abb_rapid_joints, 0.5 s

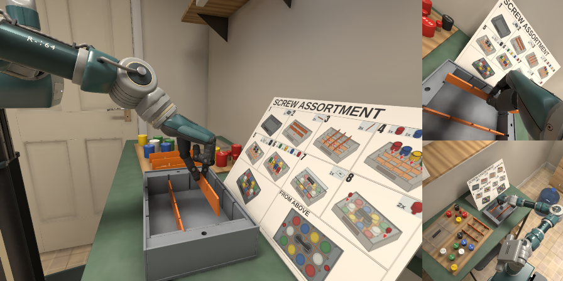R joints 65 103 -82 111 58 -36 39, 438 -506 984, 9 -9 -99, 97 -22 11, 0, tips 15 40 125, 16 53 125, 6 45 62, -10 43 56, -22 42 51. Torso joints 738. Base. Camera 284 -881 1162, 42 88 -25, 91 -42 3
MoveAbsJ [65.3,103.0,-82.3,111.0,58.3,-36.1,39.1], vmax, fine, tool0;
g_MoveTo 0.0;
Set_thumb [15.2,39.8,124.9];
Set_index [16.4,52.7,125.5];
Set_middle [6.5,45.3,62.4];
Set_ring [-10.4,42.6,56.0];
Set_little [-22.0,42.1,50.6];
Set_torso [737.9];
Set_base [0.0,0.0,0.0];

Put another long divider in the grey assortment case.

MoveAbsJ [66.2,102.2,-83.3,110.4,58.7,-37.1,36.5], vmax, fine, tool0;
Set_thumb [15.9,48.6,122.3];
Set_index [18.3,43.7,122.7];
Set_middle [6.5,44.5,62.9];
Set_ring [-10.7,42.8,55.9];
Set_little [-21.3,41.3,51.2];
Set_base [-0.2,-0.2,0.0];
